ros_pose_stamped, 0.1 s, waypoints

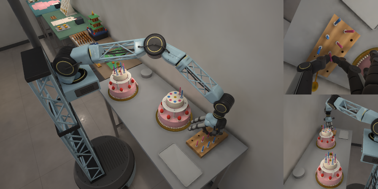R 648 -604 88, -5 7 -100, -57 81 9, 2, tips 0 -13 175, 30 118 162, 0 12 177, -30 117 163. Camera 21 -992 1075, 32 65 -69, 86 -50 -8
pose: {position: {x: 0.6476, y: -0.6040, z: 0.0884}, orientation: {x: 0.302, y: -0.952, z: -0.041, w: 0.013}}
gripper: {position: 0.0019}
thumb: {thumb_x: 0.0000, thumb_y: -0.0135, thumb_z: 0.1749}
index: {index_x: 0.0303, index_y: 0.1181, index_z: 0.1621}
middle: {middle_x: 0.0000, middle_y: 0.0118, middle_z: 0.1772}
ring: {ring_x: -0.0303, ring_y: 0.1171, ring_z: 0.1630}

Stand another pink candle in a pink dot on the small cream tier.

pose: {position: {x: 0.6477, y: -0.6042, z: 0.0921}, orientation: {x: 0.302, y: -0.952, z: -0.041, w: 0.013}}
gripper: {position: 0.0000}
thumb: {thumb_x: 0.0000, thumb_y: -0.0057, thumb_z: 0.1721}
index: {index_x: 0.0303, index_y: 0.1123, index_z: 0.1663}
middle: {middle_x: 0.0000, middle_y: 0.0003, middle_z: 0.1724}
ring: {ring_x: -0.0303, ring_y: 0.1114, ring_z: 0.1673}
